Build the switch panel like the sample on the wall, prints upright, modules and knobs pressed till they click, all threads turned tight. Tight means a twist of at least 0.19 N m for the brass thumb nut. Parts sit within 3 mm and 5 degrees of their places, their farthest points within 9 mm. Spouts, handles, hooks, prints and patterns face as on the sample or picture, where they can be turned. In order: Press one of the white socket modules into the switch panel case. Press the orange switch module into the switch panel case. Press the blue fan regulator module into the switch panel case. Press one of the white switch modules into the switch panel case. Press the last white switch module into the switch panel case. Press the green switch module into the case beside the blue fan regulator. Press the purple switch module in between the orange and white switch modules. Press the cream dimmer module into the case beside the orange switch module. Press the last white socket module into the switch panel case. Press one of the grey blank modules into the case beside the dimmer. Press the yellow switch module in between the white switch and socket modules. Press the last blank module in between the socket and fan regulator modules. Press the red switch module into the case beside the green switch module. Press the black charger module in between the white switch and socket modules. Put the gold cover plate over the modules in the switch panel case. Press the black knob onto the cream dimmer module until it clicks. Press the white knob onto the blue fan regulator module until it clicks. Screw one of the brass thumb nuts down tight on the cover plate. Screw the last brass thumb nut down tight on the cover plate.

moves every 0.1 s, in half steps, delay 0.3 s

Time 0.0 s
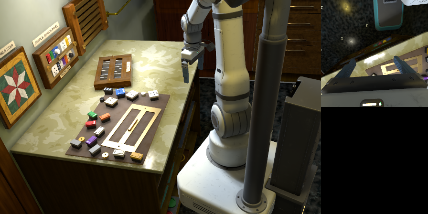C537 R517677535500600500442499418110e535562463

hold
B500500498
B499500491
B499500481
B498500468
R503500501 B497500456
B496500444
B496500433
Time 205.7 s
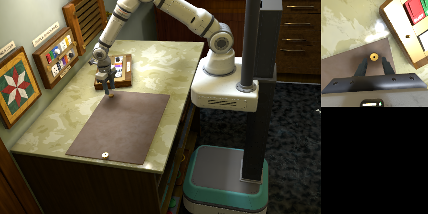C537 R411725588501600501548499588041e475597587

R500504500498500501500
R499512498
R500522500
R499528498
R500524500
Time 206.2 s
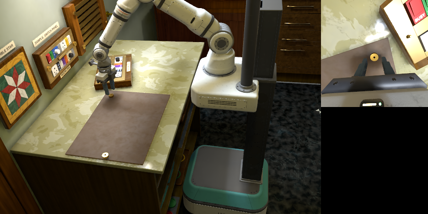C537 R411725588500600500548499588041e474598588

R500516500500500500460
R500508500
R500502500
hold
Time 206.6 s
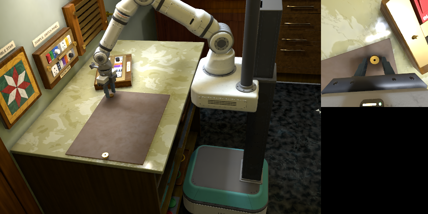C537 R411731588500600500548500588041e472601588

hold
hold
R500498500
R499488503
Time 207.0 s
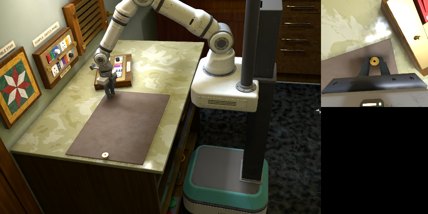C537 R411732588500600500548500588026e472601588

R499472507
R498448529500498500500
R494430554500496500500
R488430585500494500500
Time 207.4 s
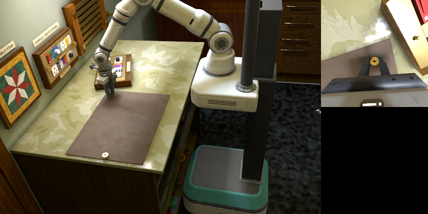C537 R411730588500600500548500588025e472601588

R488444601500492500500
R489474594500494500500
R490496572500496500500
R495508540502496499500
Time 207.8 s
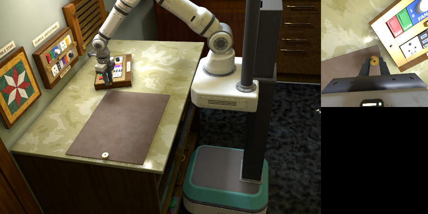C537 R410719598500600500545500589025e477595593

R498506517
R500502504
hold
R500500500
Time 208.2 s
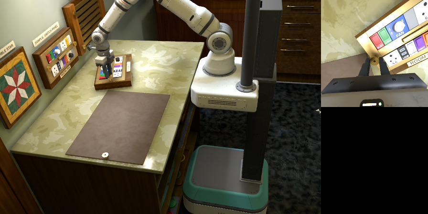C537 R408716614500600499542500591025e477596601

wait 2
R500504500
R502508499
R502510499
R502510499
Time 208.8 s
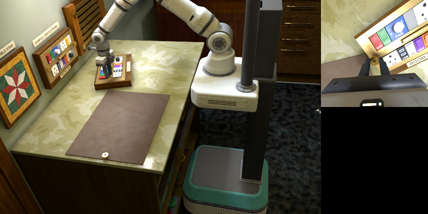C537 R408716614500600500541500591025e477596601

R502510499
R500510500
R500510500
R500508500
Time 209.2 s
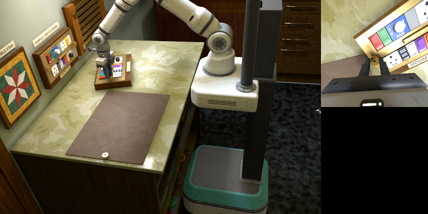C537 R408718614500600500541500591025e476597601

R500506500
R500504500
hold
hold
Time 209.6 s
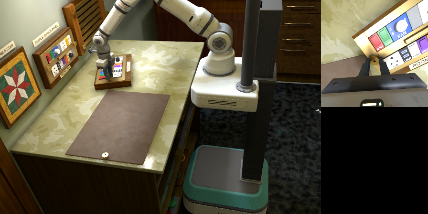C537 R408720614500600500541500591025e475599602

R500504500501532502500
R500502500501568502500
R500502500498596501500
R500502500498612501500
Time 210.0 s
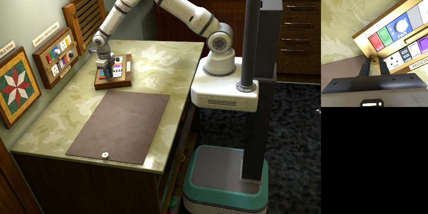C537 R408721614500600500543500590025e475599602

R500502500500622500500
R500502500498626501500
R500502500498624501500
R500502500498624501500
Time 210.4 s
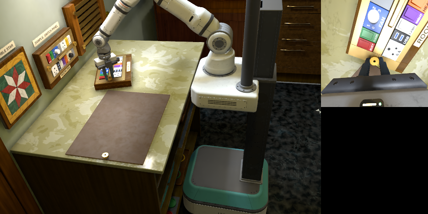C537 R408721614500600500586500551025e475598602

R500502500499624503500
R500502500499624503500
R500502500499624503500
R500502500499624503500
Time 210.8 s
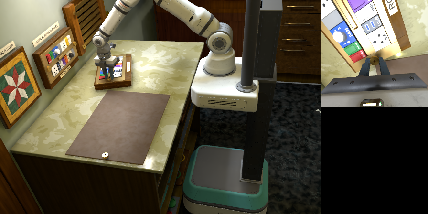C537 R408721614500600500590500455025e475599602

R500502500501624502500
R500502500501622502500
R500502500501622502500
R500502500500624500500
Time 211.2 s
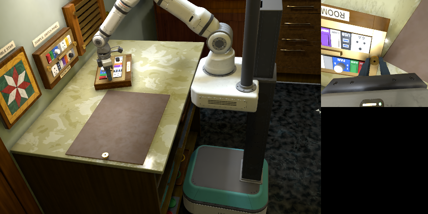C537 R408721614500600500522500403025e475599602

R500502500500624500500
R500502500500624500500
R500502500500624500500
R500502500500624500500
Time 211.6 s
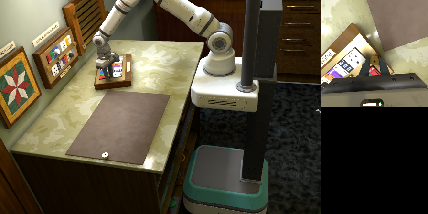C537 R408721614500600500448500414025e475599602

R500502500501622502500
R500502500501622502500
R500502500498624501500
R500502500498624501500
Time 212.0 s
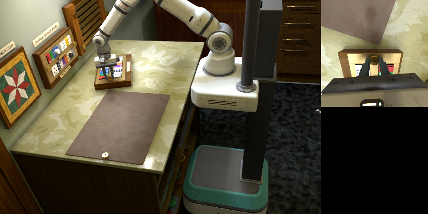C537 R408721614500600500400500497025e475599602

R500502500499624503500
R500502500501620502500
R500502500501606502500
R500502500501584502511
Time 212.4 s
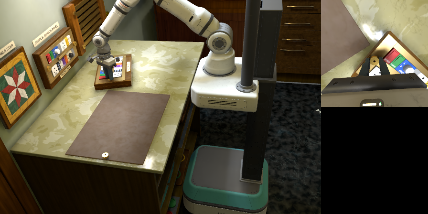C537 R408721614500600500426500567025e475599602

R500502500500550500500
hold
R500502500501504502500
R500498500501494502500
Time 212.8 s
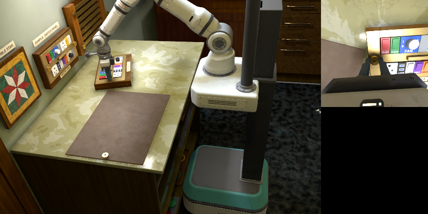C537 R408721614500600500492500600025e475599602

R500496500501468502500
R500494500500436500500
R500496500500406500500
R500496500500386500500
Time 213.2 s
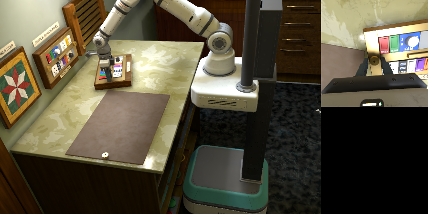C537 R408721614500600500499500600036e475599602

R500498500502378499500
R502498499502376499500
R502500499500376500500
R500500500500376500500
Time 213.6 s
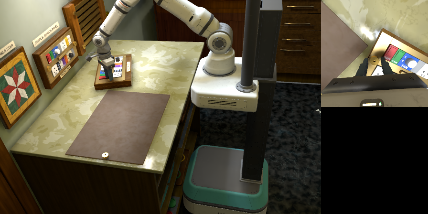C537 R408721614500600500442500582036e476598602

R501500502500376500500
R500500500502376499500
R500498500502378499500
R500498500500376500500
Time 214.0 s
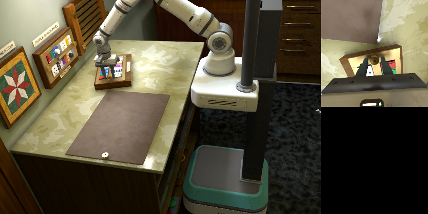C537 R408720614500600500400500496036e476598602

R500500500500376500500
R500500500502376499500
R502500499502376499500
R502500499500376500500
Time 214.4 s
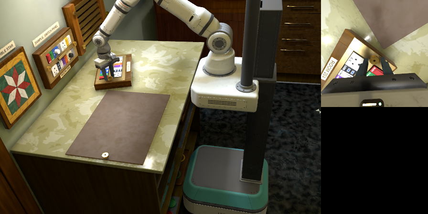C537 R408720614500600500431500427036e476598602

R501500502500376500500
R500500500502376499500
R500500500502376499500
R500498500500378500500
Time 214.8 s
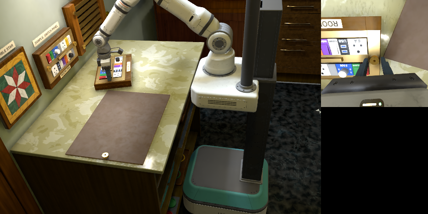C537 R408720614499600500524500403036e476598602

R500498500500378500500
R500500500500376500500
R500500500502376499500
R500500500502376499500
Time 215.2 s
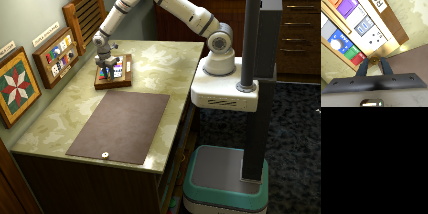C537 R408720614500600500585500447036e476598602

R500500500500376500500
R500502500500378500500
R500502500500394500500
R502502499500414500464
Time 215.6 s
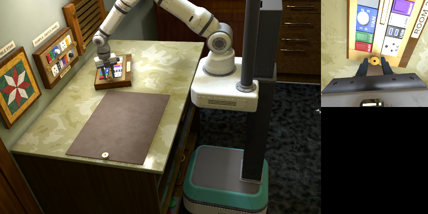C537 R408720614500600500591500542036e475598601

R502500499500450500500
R500500500
hold
hold
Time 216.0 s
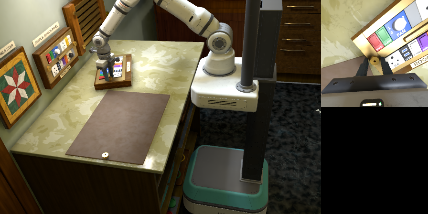C537 R408721614500600500542500591030e475599602

hold
R500500500501532502500
R500500500501566502500
R500500500498596501500
R500500500498612501500
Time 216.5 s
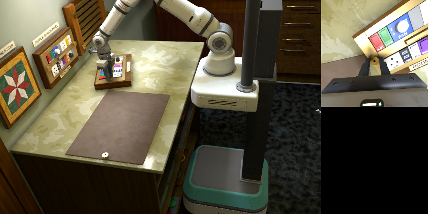C537 R408721614500600500541500591027e475599602

R500500500498622501500
R500500500498624501500
R500500500498624501500
R500500500499624503500
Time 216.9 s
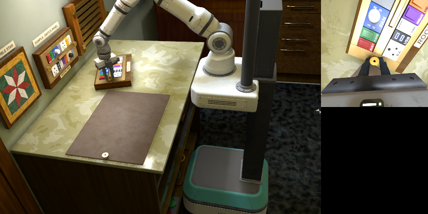C537 R408721614500600500590500543027e475599602

R500500500499624503500
R500500500501624502500
R500500500501624502500
R500500500501624502500
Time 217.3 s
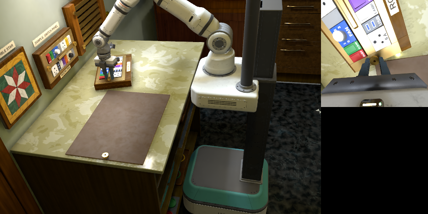C537 R408721614500600500590500457027e475599602

R500500500501624502500
R500500500501624502500
R500500500501624502500
R500500500500624500500
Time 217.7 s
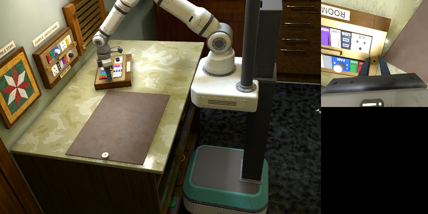C537 R408721614500600500524500403027e475599602

R500500500500624500500
R500500500500624500500
R500500500500624500500
R500500500500624500500
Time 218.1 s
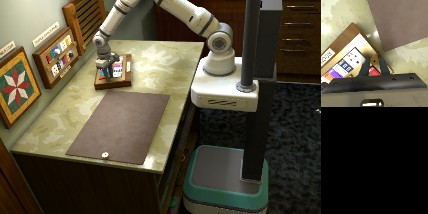C537 R408721614500600500440500420027e475599602

R500500500500624500500
R500500500501624502500
R500500500501624502500
R500500500499622503500
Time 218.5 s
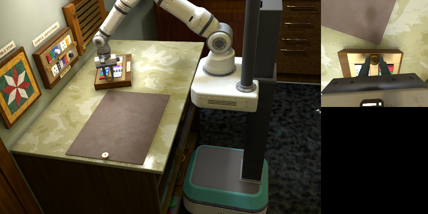C537 R408721614500600500400500496027e475599602

R500500500499622503500
R500500500501622502500
R500500500501608502500
R500500500501586502510
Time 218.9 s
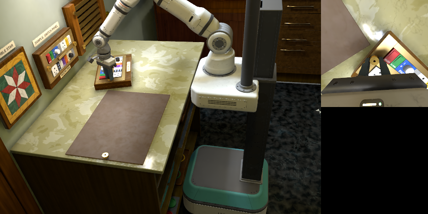C537 R408721614500600500425500567027e475599602

R500500500500550500500
hold
hold
R500500500501494502500
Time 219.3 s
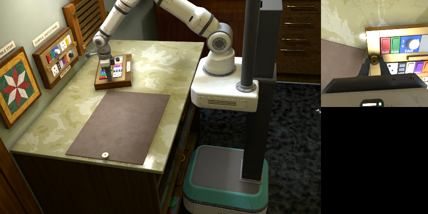C537 R408721614500600500497500600027e475599602

R500498500501468502500
R500496500500436500500
R500496500500406500500
R500496500500388500500
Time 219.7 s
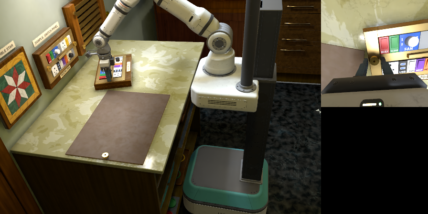C537 R408721614500600500497500600037e475599602

R500498500502378499500
R500498500502376499500
R500500500500376500500
R500500500500376500500
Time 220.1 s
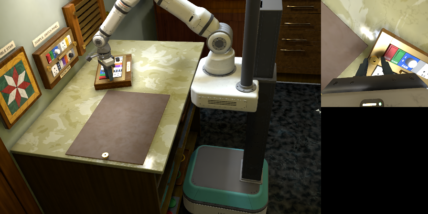C537 R408721614500600500442500582037e475598602

R502500499500376500500
R502500499502376499500
R500498500502376499500
R500498500500376500500
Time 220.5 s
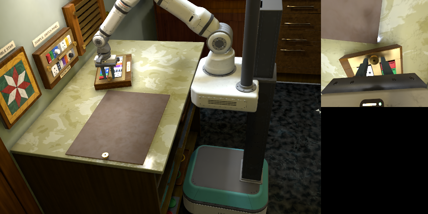C537 R408721614500600500400500507037e475598602

R500500500500376500500
R501500502500376500500
R500500500502376499500
R500500500502378499500
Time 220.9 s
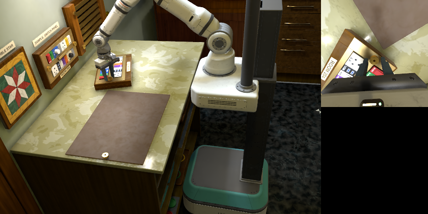C537 R408721614499600500440499420037e476598601

R502500499502378499500
R500500500500376500500
R500498500500376500500
R500498500500376500500
